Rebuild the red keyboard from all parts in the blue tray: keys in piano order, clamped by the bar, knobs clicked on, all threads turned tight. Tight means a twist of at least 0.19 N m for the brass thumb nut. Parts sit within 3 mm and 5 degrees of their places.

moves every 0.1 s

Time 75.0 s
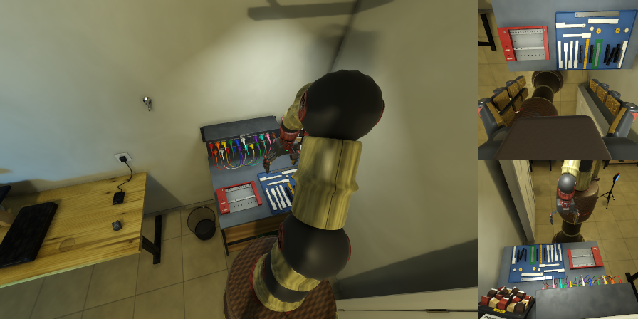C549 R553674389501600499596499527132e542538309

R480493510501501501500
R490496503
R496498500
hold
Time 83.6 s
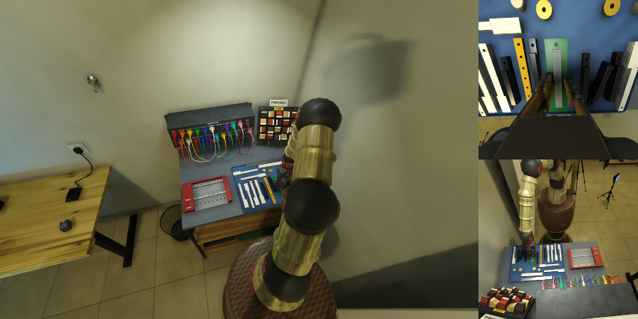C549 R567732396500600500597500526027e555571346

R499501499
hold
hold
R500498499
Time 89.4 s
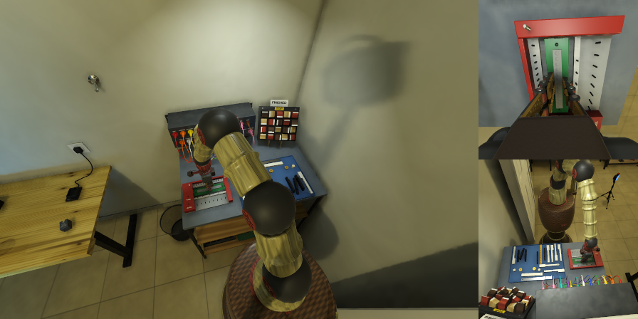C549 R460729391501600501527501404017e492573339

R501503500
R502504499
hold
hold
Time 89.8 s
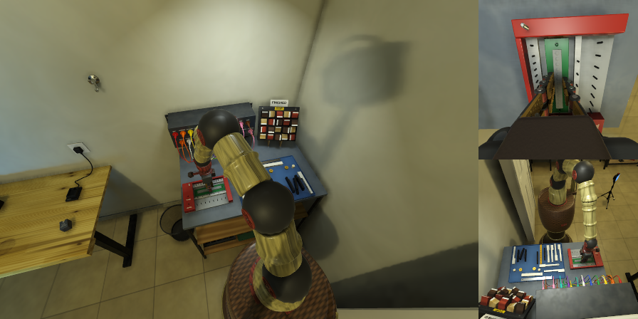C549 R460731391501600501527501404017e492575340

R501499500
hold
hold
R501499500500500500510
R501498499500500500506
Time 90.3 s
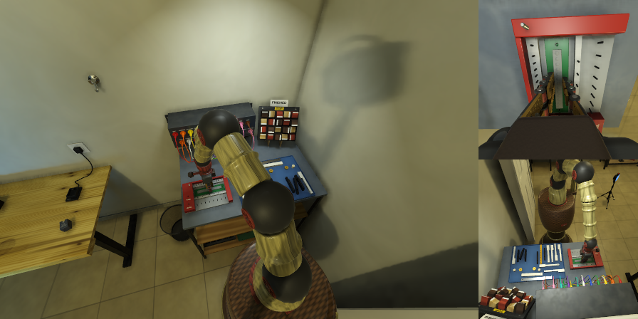C549 R460731391501600501527501404017e491575340

hold
hold
hold
hold
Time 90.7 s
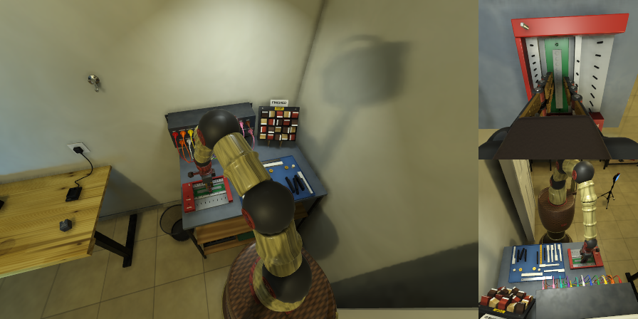C549 R460731391501600501527501404023e491575340

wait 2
R502493500
R504486500500499500500
R513478500500494500500
R526475500500488500500
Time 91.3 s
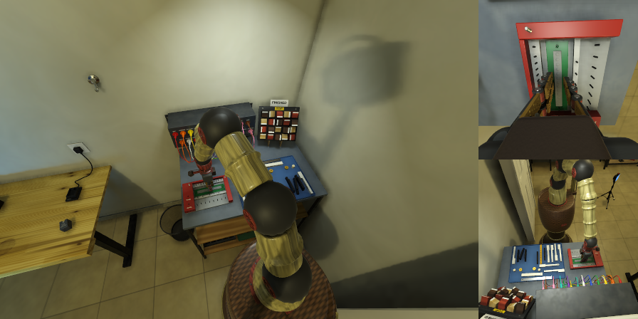C549 R462727391501600501530501405023e494571338

R543476500500479500500
R556480500499473500500
R565486500499469500500
R568489501499467500500
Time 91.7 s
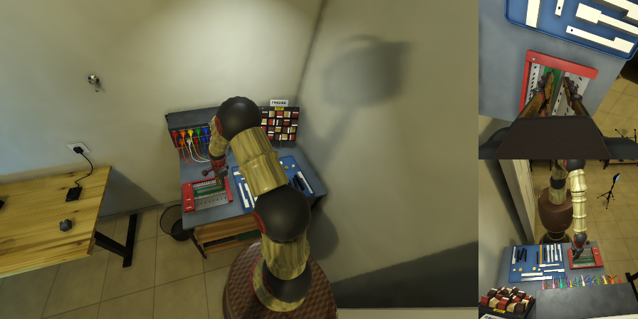C549 R478720392500600501555501417023e506563337

R569491501500466500500
R569492501500466499500
R569494499500467499500
R569494499500467499500
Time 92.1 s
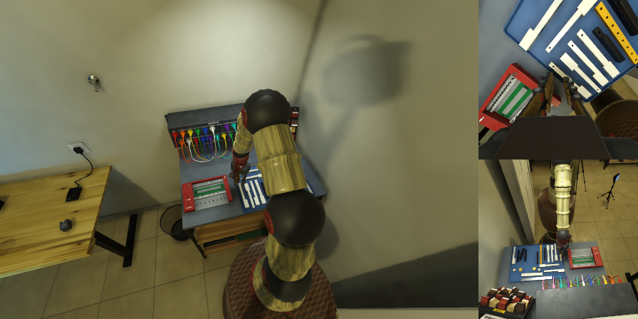C549 R508716392499600501589501455023e521559336

R569495500500466499500
R568497500500466499500
R564501500500468498500
R558504500500472498500
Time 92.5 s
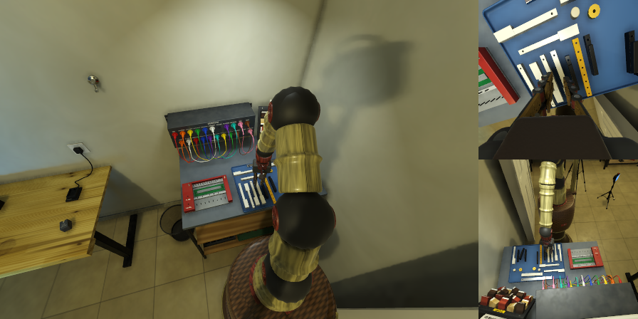C549 R535716392499600500600501500023e535558336

R547509500500477498500
R535513499500483499500
R520514499500490499500
R508511500
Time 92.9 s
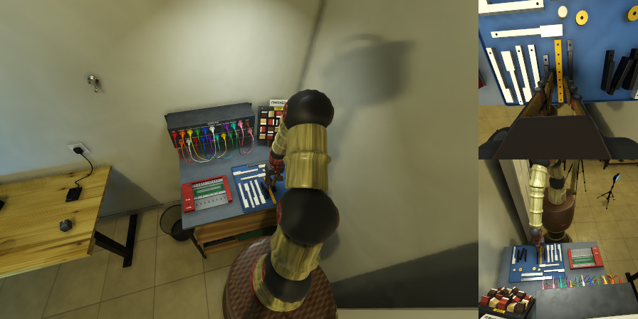C549 R549721392499600500597501525023e543561339

R501506499
hold
R500498499
hold
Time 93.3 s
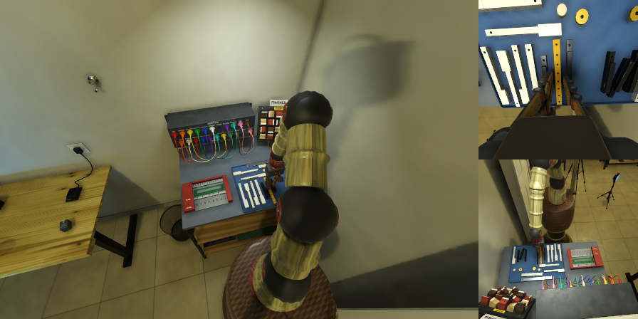C549 R550723392500600500597500525023e544563340

hold
hold
hold
R498498498
hold
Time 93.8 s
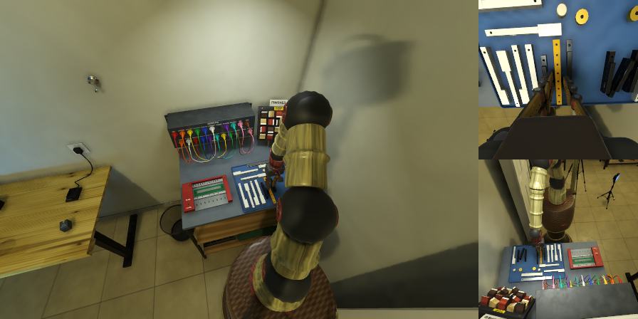C549 R550723392500600500597500525023e544563340

hold
hold
R501499494
R503500489
R505500482501500500500
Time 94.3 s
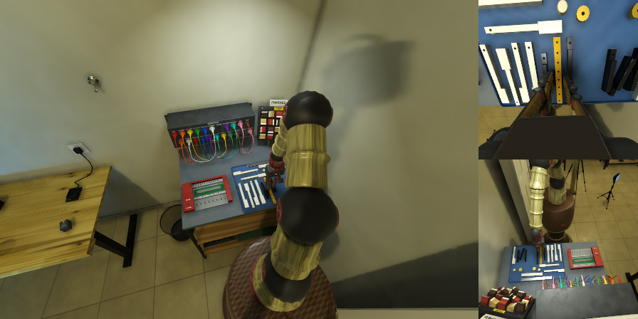C549 R550723390500600499597500525023e544562339

R506500479
R505500480
R503501487
R501510493
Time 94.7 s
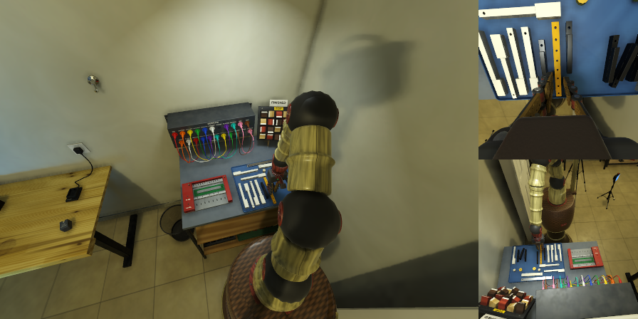C549 R552724384500600501597500525023e545561337

R500519497
R500521499
R500516500500500499488
R500508499
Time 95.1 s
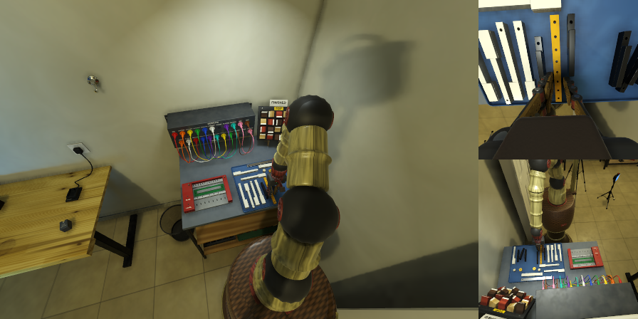C549 R552731384500600500597500525023e546566341

R500503498
hold
hold
hold
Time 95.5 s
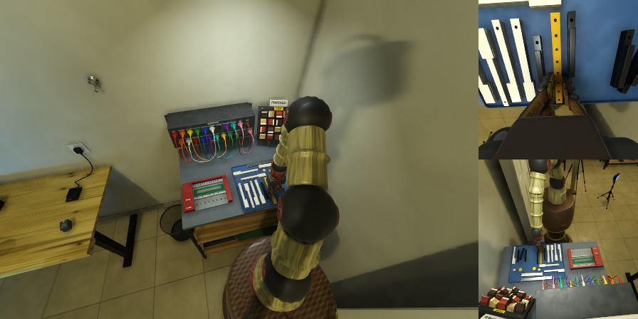C549 R552732384501600500597499525016e546567342

hold
R499499499500500500494
hold
hold
R500492499
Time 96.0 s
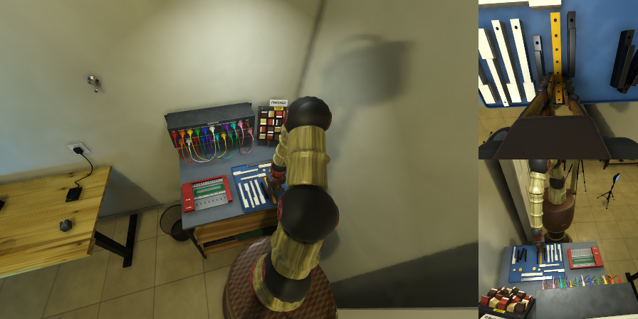C549 R552733384501600500597499525015e546567342

R499485498
R497475498500499501500
R492470497500496500500
R480470497500488500500
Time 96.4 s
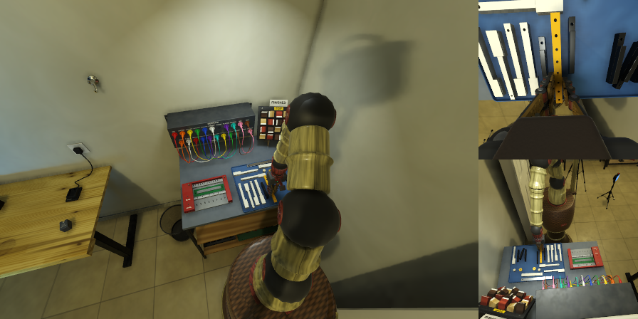C549 R552726383500600500597500526015e544561337

R464475495500479500500
R448482493500471500500
R438486492500465500500
R433490490500462501500
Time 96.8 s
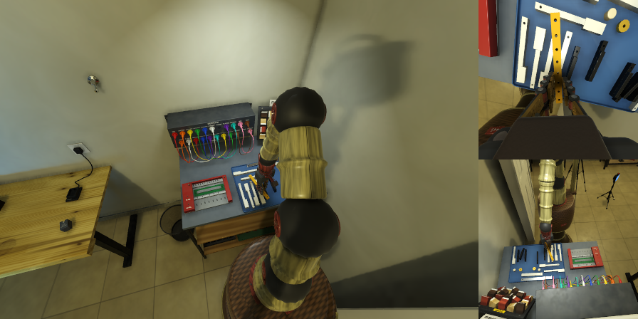C549 R533717381502600501580498560015e533555331

R432492490500462501500
R432494490500462501500
R431496491499462501500
R431498491499462502500
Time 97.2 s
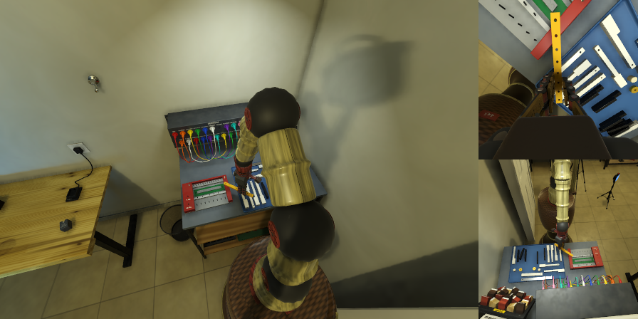C549 R506715378502600501540498592015e519554328

R432500491499462502500
R436503492500464502500
R442506493500468502500
R455511493500474501500
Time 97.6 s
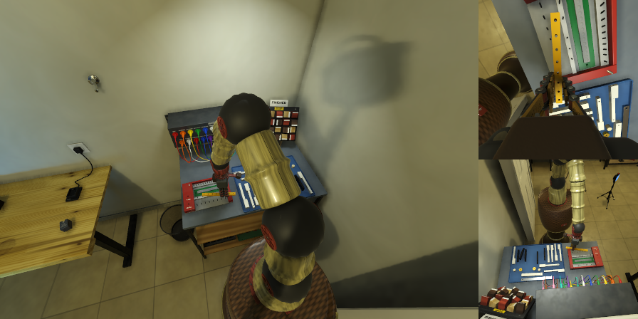C549 R484716375501600501497499600015e506557327

R467514495500481501500
R483515497500489501500
R493512500
R500507500
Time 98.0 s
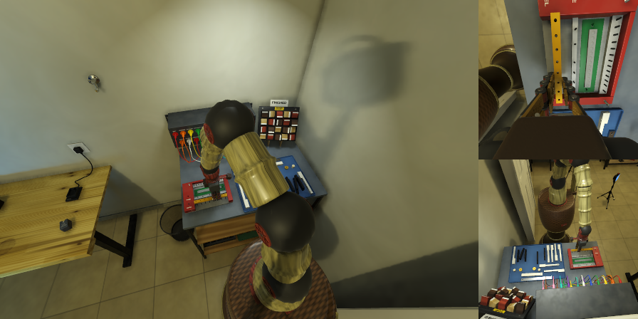C549 R472722373501600501474500596015e500561329

R501501500500500501500
hold
hold
hold
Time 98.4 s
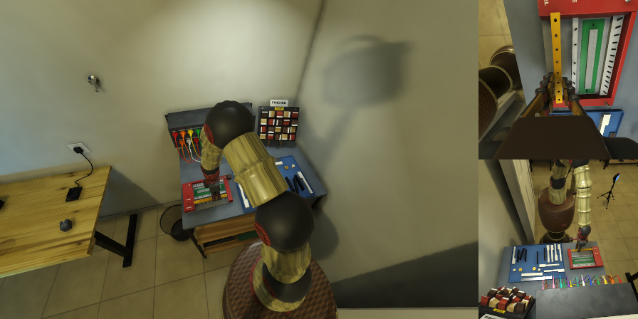C549 R472723373500600501474499596015e499562329

R501499500
hold
R502499501
R503499501
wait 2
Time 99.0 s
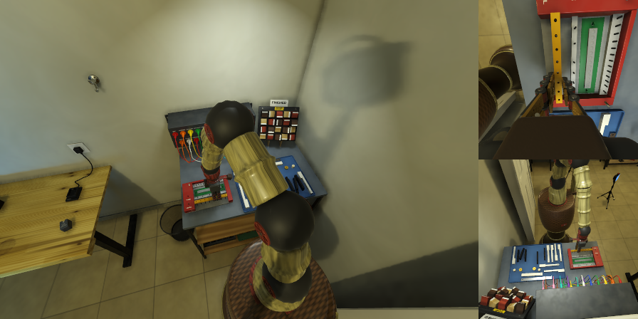C549 R472723374500600500474500596015e499562329

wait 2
R500501499
R500503499
R501505499
R501504499
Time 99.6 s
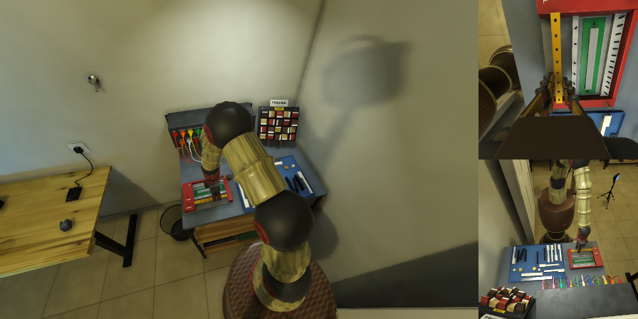C549 R472724374500600500474500596015e499563330

R501504499
R501504499
R501504499
R501505499
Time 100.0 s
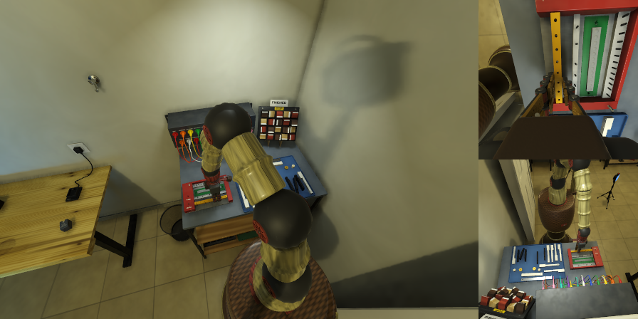C549 R472727373500600501474499596015e498565331

R501505500
R502505499
R501504500
R501504500
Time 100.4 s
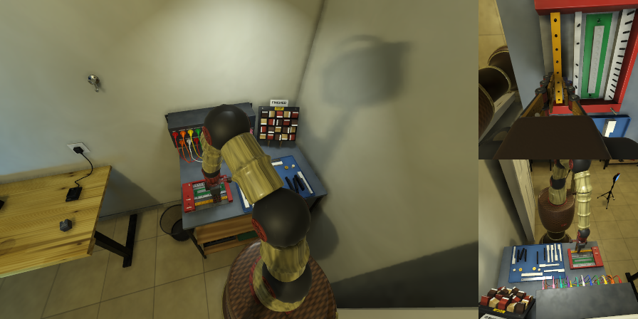C549 R472729373500600500474500596015e497566332

R501504500
R501504500
hold
hold
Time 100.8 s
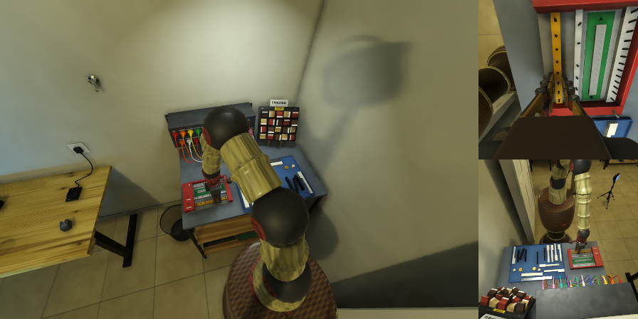C549 R472731374500600500474500596015e497568333

hold
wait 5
R501498499500500500510
R501498499500500500507
hold
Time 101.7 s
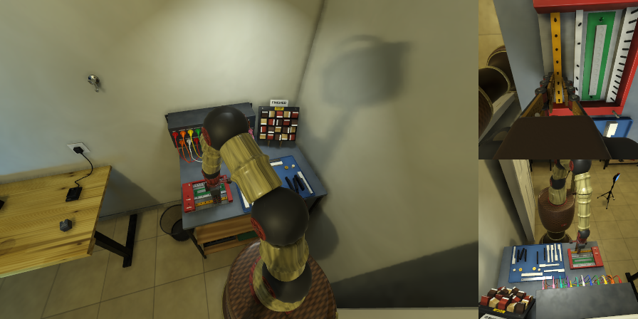C549 R472731373500600501473500596018e497568333

hold
hold
hold
hold
hold
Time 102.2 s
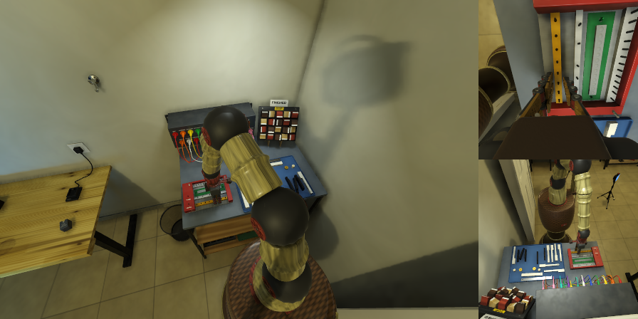C549 R472731373500600501473500596022e497568333

R501493500
R502486500500502500500
R507478501500511500500
R515475501500523500500
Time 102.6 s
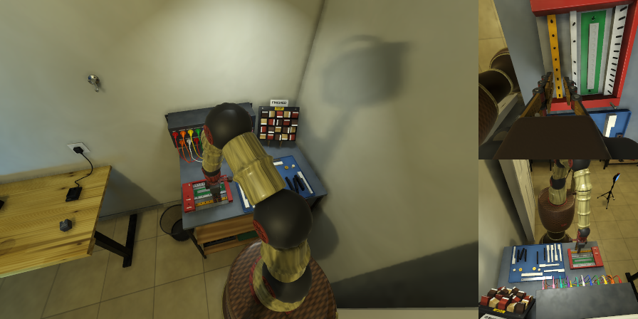C549 R473725374500600501483499598022e499564331

R526475503500534500500
R534478505500540500500
R539483506500543500500
R541487506499543500500
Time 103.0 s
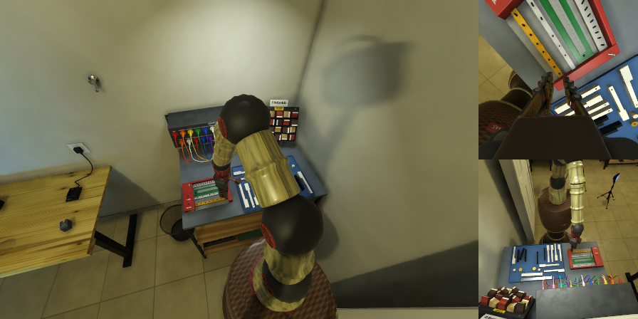C549 R484718376500600501530499595023e507558328

R541490506499543500500
R541493507500543500500
R541497506500542499500
R539502505500540499500
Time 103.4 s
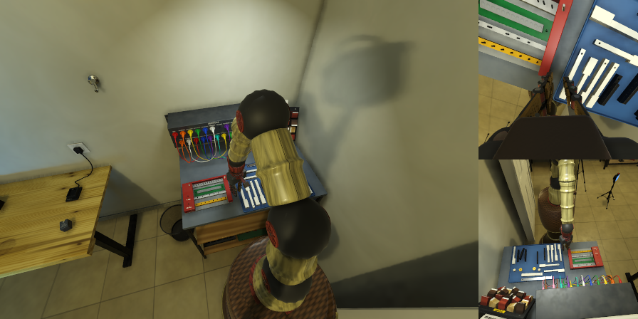C549 R502716379500600500582500557023e517555329

R531508504500534499500
R522513502500527499500
R511514501500517499500
R504511500
